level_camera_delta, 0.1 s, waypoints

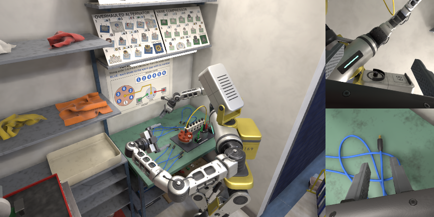R -19 918 1401, -60 79 -9, -3 8 100, 32. L -5 699 875, 72 13 68, -39 -74 55, 110. Base. Camera 1043, 0 52 86, 100 1 0

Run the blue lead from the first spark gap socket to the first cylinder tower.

R473537495508494505500 L500500500500500501500 B500500500
